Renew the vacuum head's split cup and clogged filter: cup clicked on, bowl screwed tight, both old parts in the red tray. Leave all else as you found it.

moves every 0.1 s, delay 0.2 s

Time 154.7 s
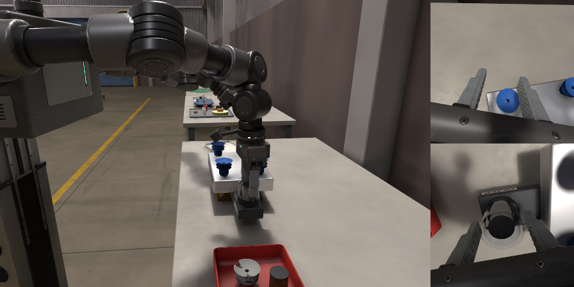C517 R522582420500600500474500596063e474493386 L533551496573566480473500404046e470521566

R500500500500439500500
R500499500500439500500
R499499500500440499500e499495500
R500499500501440499500e500501498
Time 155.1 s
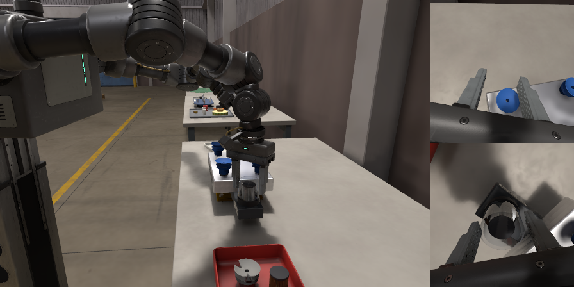C517 R522582420500600500412500548063e474488388 L533551496573566480473500404046e470521566

R500500500501440500500e500503497
R501500499500439500500
R499501500500439499500e500499501
R499499500500439499500e500499499
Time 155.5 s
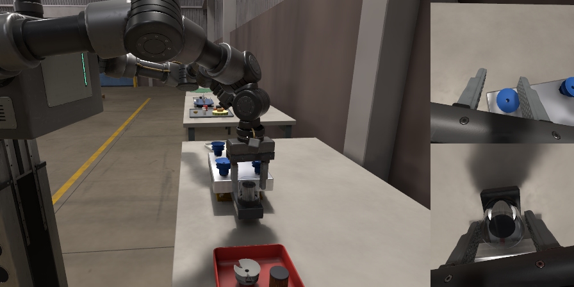C517 R522582420500600500404500470063e474487388 L533551496573566480473500404046e470521566

R499500500500440500500e500501498
R500500499500440500500e500501499
R500500500500440500500e500501499
R500500500500439499500e500500499
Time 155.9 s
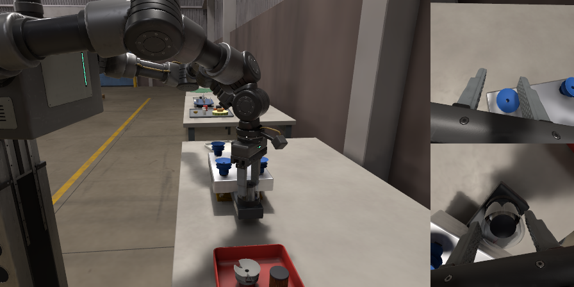C517 R522582420500600500455500411063e474486388 L533551496573566480473500404046e470522566

R500500500500439499500e500500499
R500500500500439500500e500500500
R500500500500440500500e500500500
R500500500500440500500e500500500
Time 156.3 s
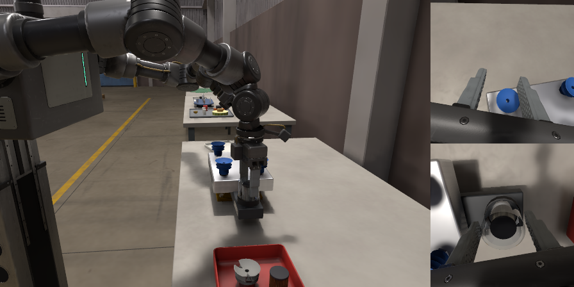C517 R522582420500600500534500406063e474486388 L533551496573566480473500404046e470522566

R500500500500440500500e500501499
R500499500500443500500e500501499
R500500500501461500500
hold
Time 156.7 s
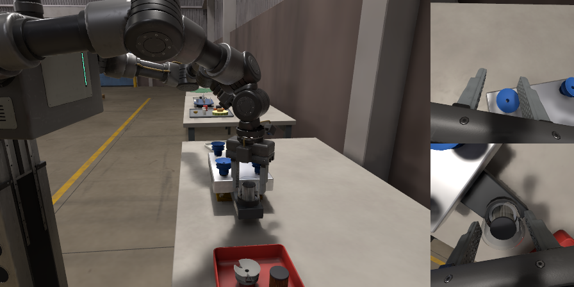C517 R522582420500600500591500458063e474486388 L533551496573566480473500404046e470522566

R500500500500496500500
hold
hold
R500500500500502500460
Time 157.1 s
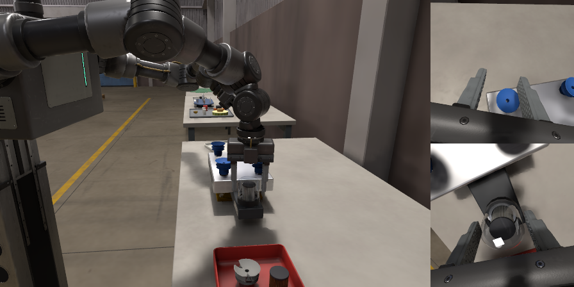C517 R522582420500600500600500491063e474486388 L533551496573566480473500404046e470522566

R500500499500507500460
R500500499500523500460
R500500499500542500490
R500500499500553500490
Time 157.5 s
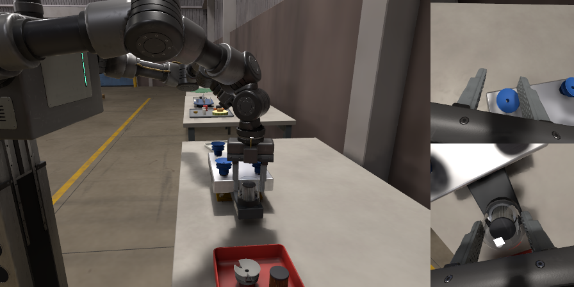C517 R522582420500600500599500488054e474487388 L533551496573566480473500404046e470522566

R500500499500556500490
R500500500500556500500
R499500500500557501500
R499500500500557501500e501508499
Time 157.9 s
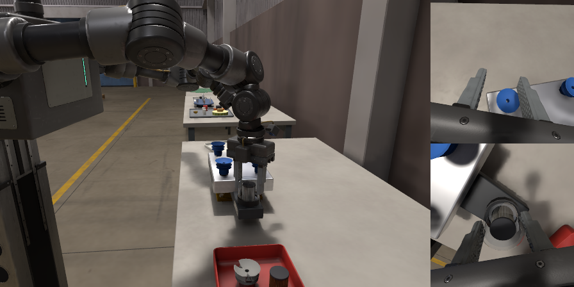C517 R522582420500600500574500433053e474491386 L533551496573566480473500404046e470522566

R499500500500557501500e501501499
R499500500500556501500e500496502
R499500500500557501500
R499500500500557501500e501500499
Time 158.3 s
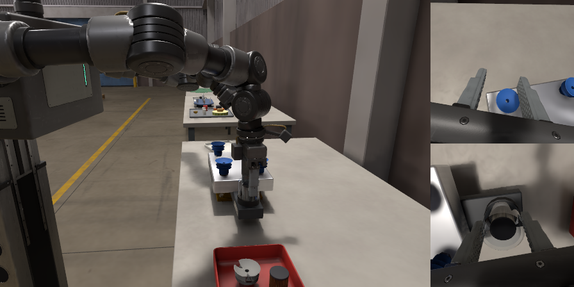C517 R522582420501600500509500400053e474494386 L533551496573566480473500404046e470521566

R499500500501557501500
R499500501501556501500e500501500
R499500501501556501500e500497500
R499500501501556501500
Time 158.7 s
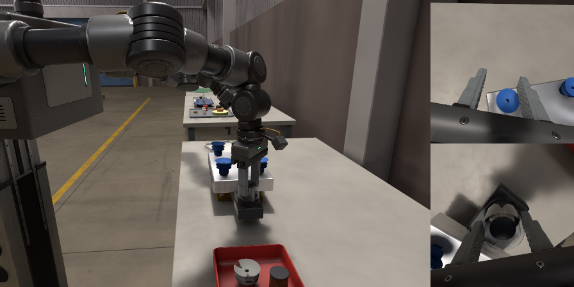C517 R522582419501600499438500421053e474494386 L533551496573566480473500404046e470521566

R499500501500557501500e501501500
R500500501501557501500e500501500
R500500501501557500500e499498501
R500500501500557501500e501501501
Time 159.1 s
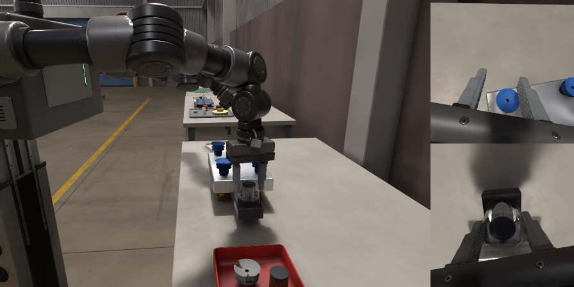C517 R522582419500600499401500484053e474494386 L533551496573566480473500404046e470522566

R500500501501555501500e500499500
R500500501501547500500
R500500501501538500500
R501500501501533501500e500500501
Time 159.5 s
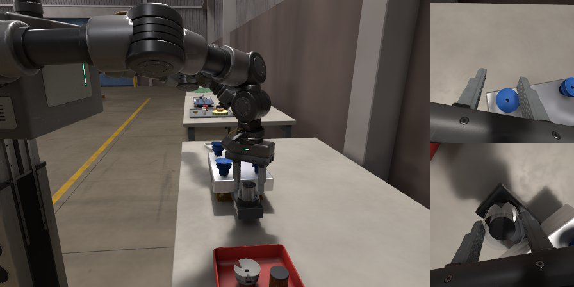C517 R522582419500600499417500555053e474494386 L533551495573566480473500404046e470522566

R501500501501532501500
R501500501501532500500
R501500501500531500500e500498500
R499500500500522500500
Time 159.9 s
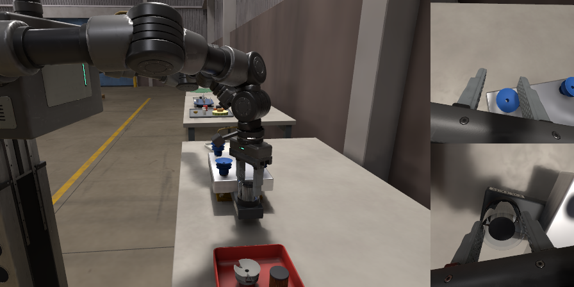C517 R521582420500600500450500587054e474494386 L533551496573566480473500404046e470522566

hold
hold
hold
R499500500500502501519
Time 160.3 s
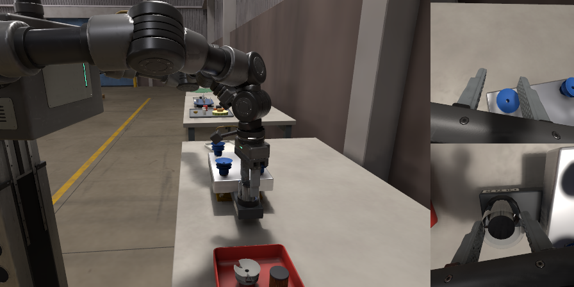C517 R522582420501600500475500597053e474493386 L533551496573566480473500404046e470522566

hold
hold
hold
R500494499
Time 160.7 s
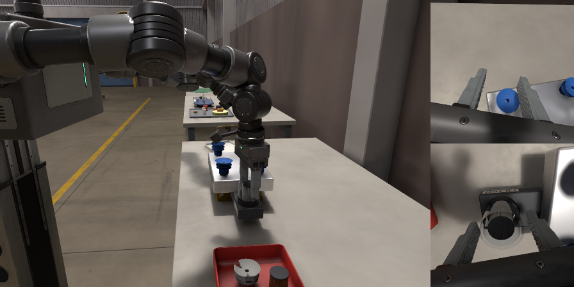C517 R522582420500600500476500597072e474494387 L533551496573566480473500404046e470522566

R500483500
R499470499501500499500e497474492
R498461498503500498500e495467483
R494463493506500495500e492470462
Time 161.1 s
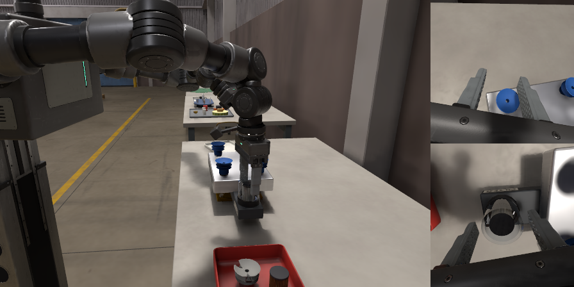C517 R522579420500600500477500597072e474492386 L533551496573566480473500404046e470522566

R491473487511500492500e488483439
R488482483515500490500e483498423
R487486481517500489500e478508420
R487488481518500488500
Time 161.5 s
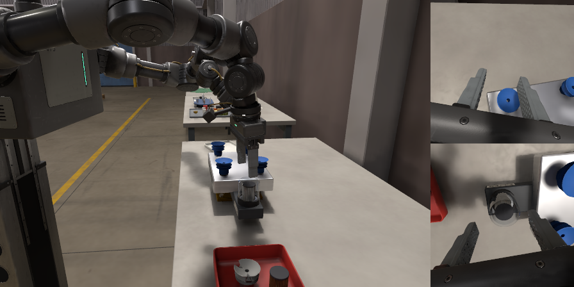C517 R519566417508599509476493597072e472482373 L533551496573566480473500404046e470522566

R487487482517500487500
R487488484516500488500
R488489485515500490500
R490491487512500492500
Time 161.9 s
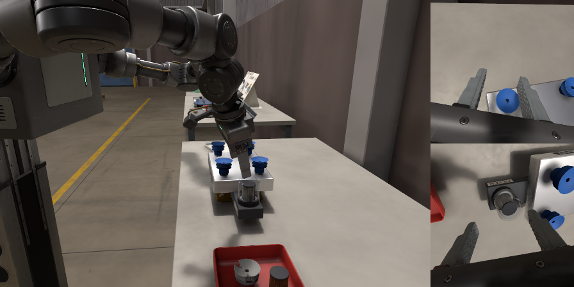C517 R515562410523592531474475593072e462485344 L533551496573566480473500404046e470522566

R493493491509500494500
R496495495505500496500
hold
hold
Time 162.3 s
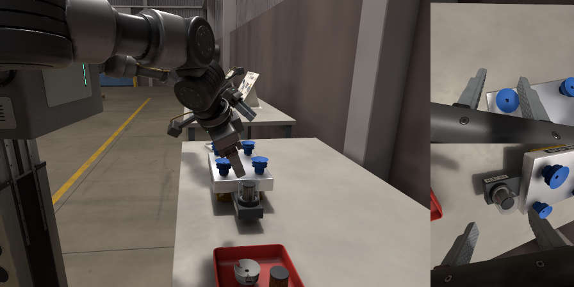C517 R511558405532584544471465589072e452491327 L533551495573566480473500404046e470522566

hold
hold
hold
hold
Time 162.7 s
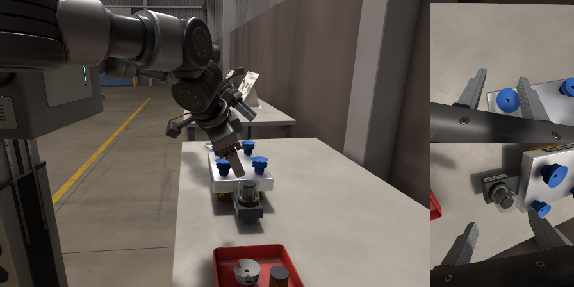C517 R511558405533583545470464588072e450491326 L533551496573566480473500404046e470522566

hold
hold
hold
hold
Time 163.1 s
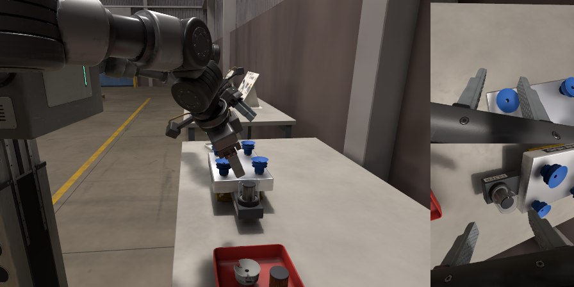C517 R511558405533583545470464588072e450491326 L533551496573566480473500404046e470522566

hold
hold
hold
hold
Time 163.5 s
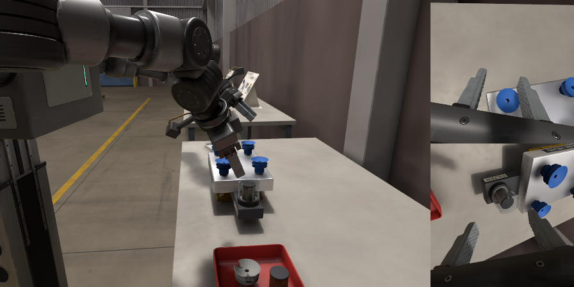C517 R511558405533583545470464588072e450491326 L533551496573566480473500404046e470522566

done
